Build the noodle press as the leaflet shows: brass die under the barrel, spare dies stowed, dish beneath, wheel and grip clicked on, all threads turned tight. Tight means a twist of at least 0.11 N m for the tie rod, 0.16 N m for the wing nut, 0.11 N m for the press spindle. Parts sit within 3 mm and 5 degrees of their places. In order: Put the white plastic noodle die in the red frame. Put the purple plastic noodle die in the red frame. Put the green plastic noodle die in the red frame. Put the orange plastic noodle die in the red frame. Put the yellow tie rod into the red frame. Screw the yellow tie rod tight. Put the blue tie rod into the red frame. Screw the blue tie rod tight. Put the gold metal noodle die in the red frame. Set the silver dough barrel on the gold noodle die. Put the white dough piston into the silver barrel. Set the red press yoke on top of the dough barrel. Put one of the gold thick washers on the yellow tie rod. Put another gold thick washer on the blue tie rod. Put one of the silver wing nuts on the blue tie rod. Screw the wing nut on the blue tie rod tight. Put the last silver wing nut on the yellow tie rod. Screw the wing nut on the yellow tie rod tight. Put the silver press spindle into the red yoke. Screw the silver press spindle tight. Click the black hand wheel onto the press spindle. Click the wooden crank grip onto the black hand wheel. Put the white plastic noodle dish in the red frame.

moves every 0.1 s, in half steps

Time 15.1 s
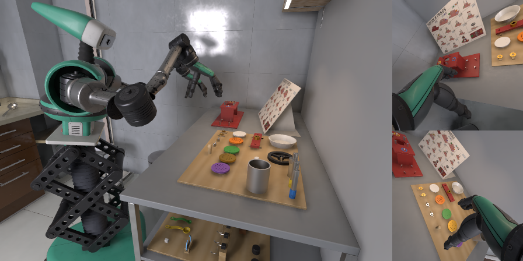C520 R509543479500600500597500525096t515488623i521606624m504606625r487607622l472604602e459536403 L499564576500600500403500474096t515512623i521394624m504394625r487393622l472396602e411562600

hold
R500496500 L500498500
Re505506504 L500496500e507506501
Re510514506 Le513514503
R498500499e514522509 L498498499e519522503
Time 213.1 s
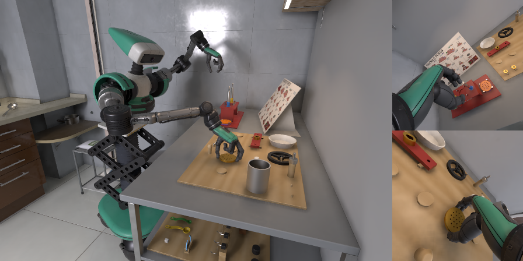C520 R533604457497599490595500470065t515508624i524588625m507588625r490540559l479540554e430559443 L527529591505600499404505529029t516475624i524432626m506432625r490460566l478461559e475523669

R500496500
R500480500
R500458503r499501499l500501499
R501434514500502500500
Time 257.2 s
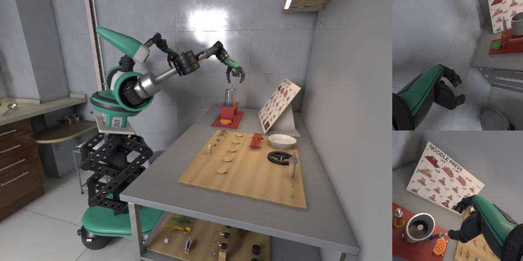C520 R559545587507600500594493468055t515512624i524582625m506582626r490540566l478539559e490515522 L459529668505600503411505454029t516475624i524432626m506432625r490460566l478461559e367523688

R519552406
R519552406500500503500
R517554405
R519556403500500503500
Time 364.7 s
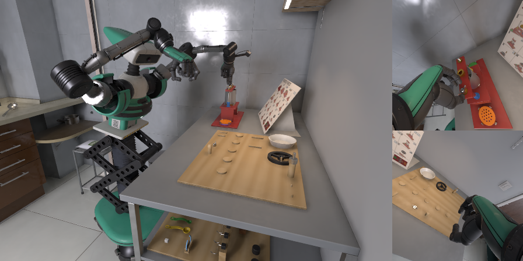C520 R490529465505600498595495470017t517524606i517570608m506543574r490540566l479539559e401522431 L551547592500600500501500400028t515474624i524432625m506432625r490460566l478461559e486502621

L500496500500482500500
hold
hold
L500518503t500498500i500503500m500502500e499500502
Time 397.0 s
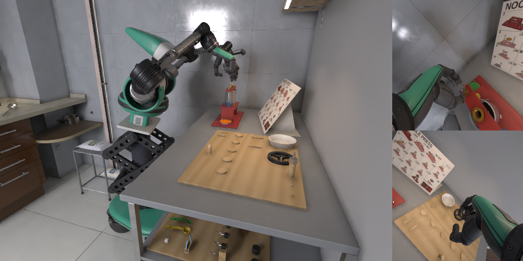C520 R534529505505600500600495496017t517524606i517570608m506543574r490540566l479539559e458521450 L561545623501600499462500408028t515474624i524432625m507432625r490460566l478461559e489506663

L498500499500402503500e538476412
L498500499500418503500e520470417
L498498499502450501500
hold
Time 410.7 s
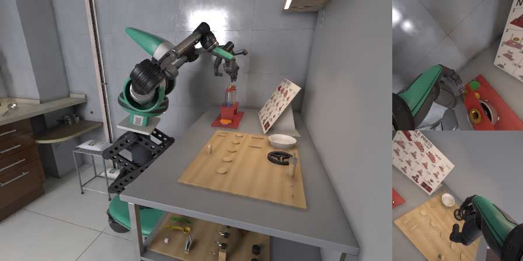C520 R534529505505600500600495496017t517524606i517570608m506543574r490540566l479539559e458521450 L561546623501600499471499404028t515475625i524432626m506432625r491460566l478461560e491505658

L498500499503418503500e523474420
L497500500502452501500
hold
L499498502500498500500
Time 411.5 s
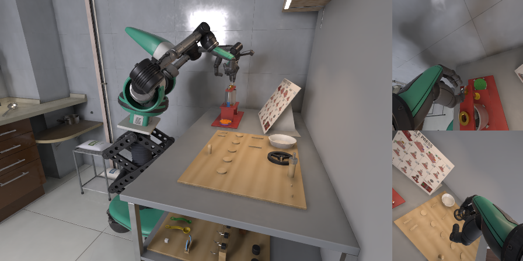C520 R534529505505600500600495496017t517524606i517570608m506543574r490540566l479539559e458521449 L561547623501600500509500400020t515471625i524436626m506436626r491460566l478461560e494502648

L500528500500510503500t501492498i499504499m500504499r500500499l501500499e498502506
L500514500500526503500t500496500i500505500m500505500r499500500l501500500
L500502500500554500500i500505500m500505500
L497502500498582499500t500501500i500501500m501500500r500500501
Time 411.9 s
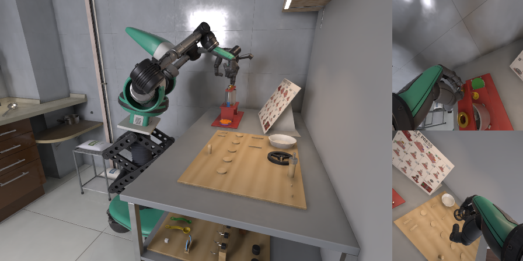C520 R535529505505600500600495496017t517524606i517570608m506543574r490540566l479539559e458521450 L561551623499600500490500401012t515467625i524440626m506440626r490460566l479461560e492502652

L498502499498604499500t500494497i499503498m500501498r500500499l500500499
L500502500500612500500t501487495i499507497m500504497r500500497l500500497
L498500499500616500500t501484494i498509497m499507497e460562600
L498498499500616500500r500500497l501500497
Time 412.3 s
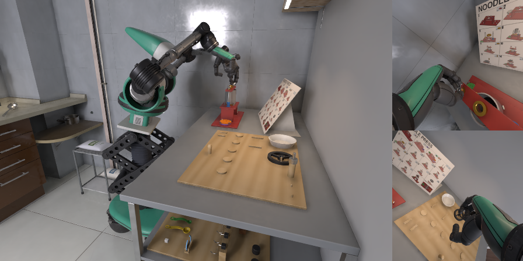C520 R534529506505600500600495496017t517524606i517570608m506543574r490540566l479539559e458521450 L561552623499600500423499436010t515465623i524440625m506441624r490460563l479461557e484509671

L502498501500616500500r500500497
L500498500500618500500m500505498l501499498
L500500500498618499500t502485495r500500497l500500498e469554547
L502500501498618499500l500500498
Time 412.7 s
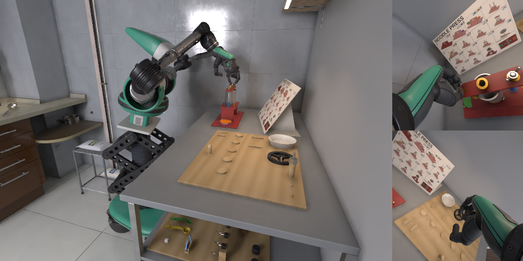C520 R534528506505600500600495496017t517524606i517570608m506543574r490540566l479539559e458521450 L560552623499600501401499515009t515465623i523441625m506442624r490460560l479460555e476522684

L502500501499616502500r500499497l500500498
L502500501499616502500
L501500498499618502500m500503499l500499498e542510478
L501500498499618502500
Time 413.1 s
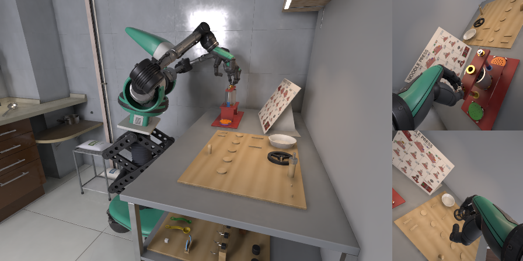C520 R534529506505600500600495496017t517524606i517570608m506543574r490540566l479539559e458521450 L560552624500600501444499583008t517465624i523441625m506443624r490459557l479460552e480527684

L500500497499612502500t499486495r500499499l500499499
L500500497497598503500t499489496i500506498m500502499e566496443
L500496497497562503500t500496499i500502500m500501500
L500490497500520503500t500501500i500499500m500499500r500501501l500501501
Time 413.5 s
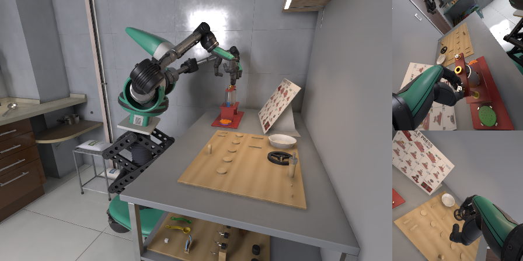C520 R535529506505600500600495496017t517524606i517570608m506543574r490540566l479539559e458521450 L561552624501600500506500600009t517465624i524440625m506442624r490458557l478459551e491527675

L498482496502474501500t500501500i499499500
L497474497502438501500t500502500i499498500m500498500
L497474500500412500500t500502500i500497500m500497500
L498480499499398502500t499507500i500493500m500492501r500500503l501500502e440488541
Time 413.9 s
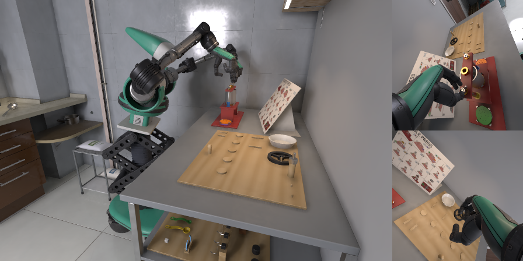C520 R534529506505600500600495496017t517524606i517570608m506543574r490540566l479539559e458521450 L561547623500600501470499595013t517467624i523438625m506440624r490459558l478460552e485526680

L498490499499392502500t499507500i501494500m500492501r500501504e443484533
L498496499500390500500l501501505e455484522
L500498497500388497500t499502501r500500502l500501504
L501500498500388497500m500499500r500500502l500501504
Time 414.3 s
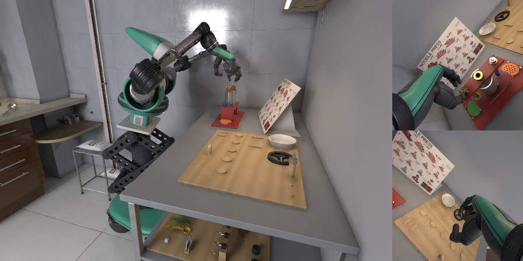C520 R534529506505600500600495496017t517524606i517570608m506543574r490540566l479539559e458521450 L560546623499600500412499547027t516474624i524432625m506432625r490460562l479461557e476523685

L501500498500390500500t499501500r500500502l500500502e504456477
L500500500502390501500r500500502l500500502
L500498500502388501500r500500502e538454448
L502498501503388500500
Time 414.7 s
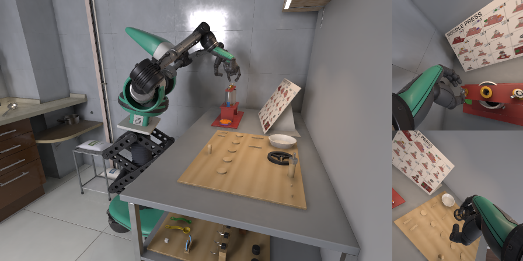C520 R534528506505600500600495496017t517524606i517570608m506543574r490540566l479539559e458521450 L561546623500600499404499471028t515475624i524432625m506432625r491460564l478461560e479514678

L502500501502388501500r500500502
L500502500502388501500e548450412
L498502499503388503500
L497498500503390503500e547474406
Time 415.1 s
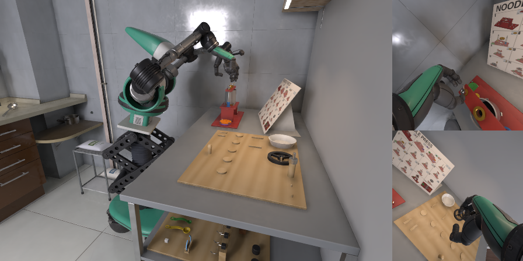C520 R534529506505600500600495496017t517524606i517570608m506543574r490540566l479539559e458521450 L561546623501600499454499411028t515475624i524432625m506432625r491460566l478461560e489506662

L498500499502402504500e538482414
L500500500500418503500e521474419
L500498500502452501500
L497498500502482501500
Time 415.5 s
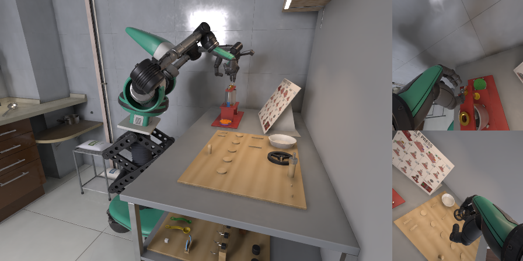C520 R535529505505600500600495496017t517524606i517570608m506543574r490540566l479539559e458521450 L561546623500600500508500400028t515475624i524432625m506432625r491460566l478461560e494502647

hold
L499500502500500500500
hold
hold
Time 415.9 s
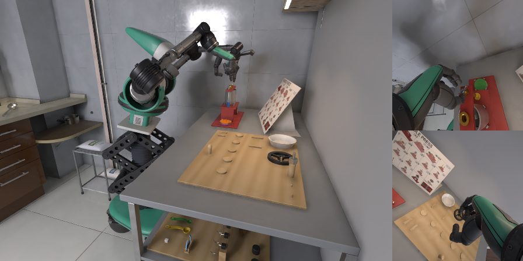C520 R534529506505600500600495496017t517524606i517570608m506543574r490540566l479539559e458521450 L561546623500600500510500400028t515475624i524432625m506432625r491460566l478461560e494502647

L498516499t500498500i500503500m500502500
L497532497500502500500t500492500i500509500m500508500e500502506
L498530499500512500500t500489500i500510500m500511500
L500514500500528500500t500491500i500506500m500505500
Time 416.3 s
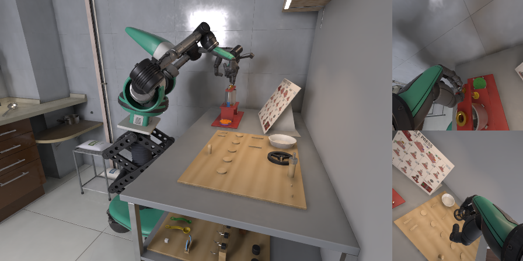C520 R534528506505600500600495496017t517524606i517570608m506543574r490540566l479539559e458521449 L561551623500600500506500400014t515468624i524440626m506439625r491460566l478461560e494502648

L500506500500556500500t500497500i500501500m500504500
L498502499500582500500i500504499m500501500e461498562
L498502499500602500500t501493497i499507497m500504498r500499498l501500498
L500502497500612500500t501486495i498510497m500506497r500500497l501500497e458542600
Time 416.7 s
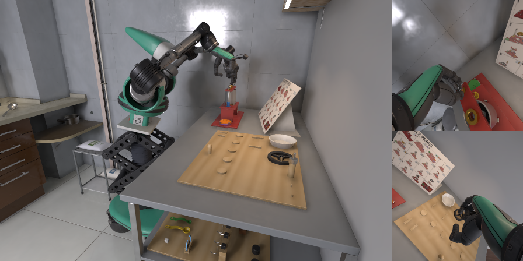C520 R534529506505600500600495496017t517524606i517570608m506543574r490540566l479539559e458521450 L561552623500600500455500411010t515466624i524441626m506442625r491460566l479461559e487502660

L500500497500616500500t502484495i498510497m499507497e463570607
L500500500500618500500t502485495r500500497l501500497
L500500500500618500500r500500497
L500500500500616500500l500500498e457558563
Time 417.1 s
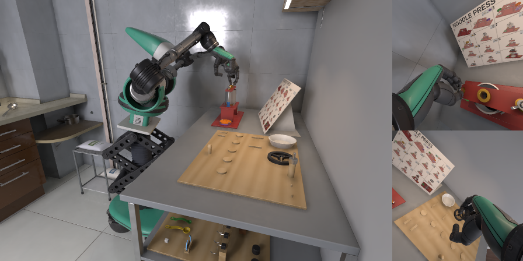C520 R534528506505600500600495496017t517524606i517570608m506543574r490540566l479539559e458521450 L560552623500600500404500474008t514465624i524442626m505443625r491460562l480461556e479516679

L500500500500616500500r499500497l500500498
L500500500500618500500t503486495i499508497m500505498l500500498
L500500500500618500500t503484495i498509497r500499497l500499498
L501500498500618500500l500499498e519520495
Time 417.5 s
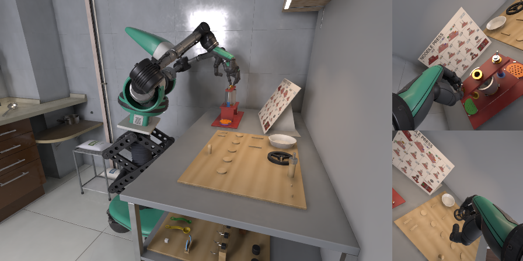C520 R534529506505600500600495496017t517524606i517570608m506543574r490540566l479539559e458521449 L560552623499600501416499554008t515465624i524442625m505443625r490460559l479461553e476526686

L500500500500618500500r500499498
L500502500500616500500t502484494r499499499l500499499
L501502498499610502500e568500450
L500500497499598502500t501488496i499506498m500503499
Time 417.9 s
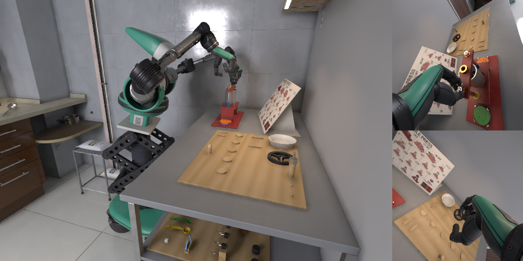C520 R534528506505600500600495496017t517524606i517570608m506543574r490540566l479539559e458521450 L560552623500600500480500598007t516465624i523442626m506444624r490459557l478459552e486527680

L500496497500562500500t500496499i500502499m500501499r501500500
L500492497502520501500t499500500i500499500m500499500l500501500
L498482499502474501500t499501500i500499500m500498500
L497474500503440500500t499501500i500498500m500497501e461488530
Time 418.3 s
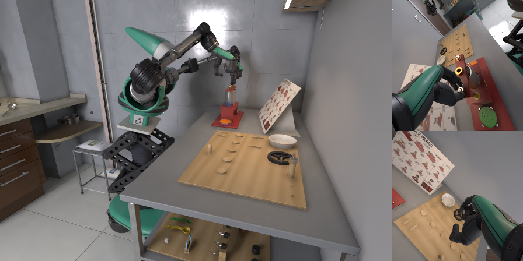C520 R535529506505600500600495496017t517524606i517570608m506543574r490540566l479539559e458521450 L561550623500600499500501600011t516468625i523441626m506443624r491459557l478460552e490527676

L497476500503412500500t500501500i500497500m500497501e444486542
L497482500502398501500t500507500i500492500m500492501r500502503l500500503e440488541
L498490499500390500500t500507500i500492500m500491500r499501506l501501503e442488535
L498498499498390499500m501493500l501501506e455486522
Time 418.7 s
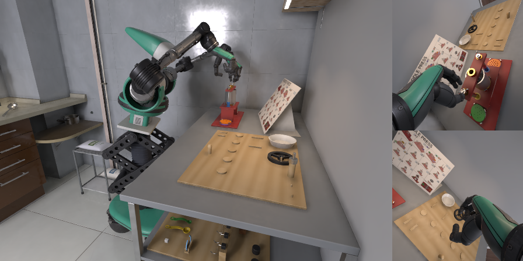C520 R534529506505600500600495496017t517524606i517570608m506543574r490540566l479539559e458521449 L560547623499600501436499577023t515473624i523434626m506435625r491460560l478460554e479524683

L498498499500390497500
L500498500501390498500r500500502l500500503
L500498500501388498500r500500502l500500502
L500500500500388500500r500500502
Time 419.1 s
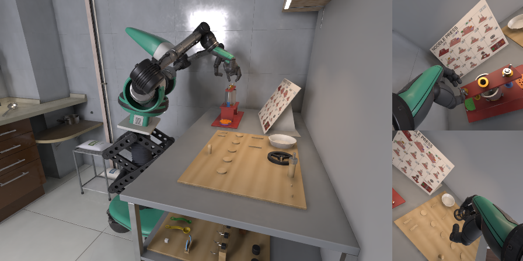C520 R534528506505600500600495496017t517524606i517570608m506543574r490540566l479539559e458521450 L560546623500600499400500510028t515475624i523432626m507432625r490460564l479461559e476519683

L501498498500388500500r500500502
L503498500503390500500
L502498501503390500500
L500500500503388503500e549452413
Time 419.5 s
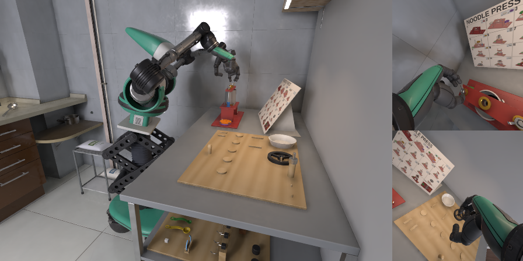C520 R534529506505600500600495496017t517524606i517570608m506543574r490540566l479539559e458521450 L561546623501600499422500437028t515475624i523432626m507432625r490460566l479461559e484510671

L500500500503388503500
L500500500502390501500e549474408
L497502500502402501500e538484417
L497500500502418501500e522476421
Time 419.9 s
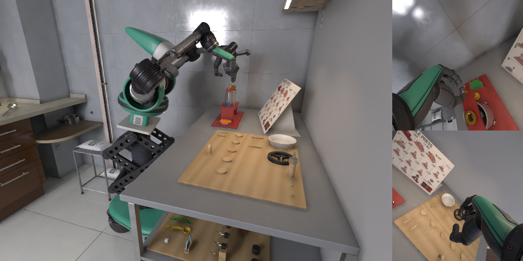C520 R534529505505600500600495496017t517524606i517570608m506543574r490540566l479539559e458521450 L561547623501600499487499401028t515475624i523432626m507432625r490460566l479461559e493504654

L499498502502452501500
L499496502502482501500
hold
hold
